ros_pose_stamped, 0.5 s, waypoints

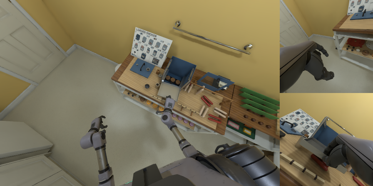R 382 -350 99, 51 -38 -77, 61 -46 64, 0, tips 16 39 122, 21 53 125, 5 52 125, -12 43 56, -28 40 50. L 362 237 126, 2 -27 -96, -99 -13 1, 36, tips 15 -11 124, 24 -81 126, 5 -43 74, -11 -40 66, -27 -38 59. Base. Camera 213 -19 935, 34 -12 -93, -33 -94 0
right_pose: {position: {x: 0.3824, y: -0.3498, z: 0.0994}, orientation: {x: 0.841, y: 0.421, z: 0.154, w: 0.303}}
right_gripper: {position: 0.0000}
right_thumb: {thumb_x: 0.0156, thumb_y: 0.0394, thumb_z: 0.1221}
right_index: {index_x: 0.0209, index_y: 0.0531, index_z: 0.1251}
right_middle: {middle_x: 0.0050, middle_y: 0.0518, middle_z: 0.1247}
right_ring: {ring_x: -0.0118, ring_y: 0.0427, ring_z: 0.0555}
right_little: {little_x: -0.0277, little_y: 0.0398, little_z: 0.0504}
left_pose: {position: {x: 0.3621, y: 0.2373, z: 0.1257}, orientation: {x: 0.744, y: -0.654, z: 0.098, w: 0.095}}
left_gripper: {position: 0.0362}
left_thumb: {thumb_x: 0.0146, thumb_y: -0.0110, thumb_z: 0.1243}
left_index: {index_x: 0.0236, index_y: -0.0813, index_z: 0.1255}
left_middle: {middle_x: 0.0050, middle_y: -0.0431, middle_z: 0.0743}
left_ring: {ring_x: -0.0113, ring_y: -0.0398, ring_z: 0.0661}
left_little: {little_x: -0.0271, little_y: -0.0378, little_z: 0.0592}
base: {forward: 0.0000, left: 0.0000, turn_left: 0.000}

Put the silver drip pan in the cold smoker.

right_pose: {position: {x: 0.3866, y: -0.3553, z: 0.0947}, orientation: {x: 0.849, y: 0.404, z: 0.149, w: 0.306}}
right_thumb: {thumb_x: 0.0207, thumb_y: 0.0696, thumb_z: 0.1060}
right_index: {index_x: 0.0190, index_y: 0.0323, index_z: 0.1143}
right_middle: {middle_x: 0.0050, middle_y: 0.0361, middle_z: 0.1148}
right_ring: {ring_x: -0.0117, ring_y: 0.0428, ring_z: 0.0554}
right_little: {little_x: -0.0273, little_y: 0.0391, little_z: 0.0510}
left_pose: {position: {x: 0.3622, y: 0.2372, z: 0.1257}, orientation: {x: 0.744, y: -0.654, z: 0.098, w: 0.095}}
left_gripper: {position: 0.0360}
left_thumb: {thumb_x: 0.0146, thumb_y: -0.0103, thumb_z: 0.1243}
left_index: {index_x: 0.0232, index_y: -0.0809, index_z: 0.1255}
left_middle: {middle_x: 0.0050, middle_y: -0.0431, middle_z: 0.0736}
left_ring: {ring_x: -0.0114, ring_y: -0.0397, ring_z: 0.0654}
left_little: {little_x: -0.0273, little_y: -0.0378, little_z: 0.0590}
base: {forward: 0.0001, left: 0.0001, turn_left: 0.000}
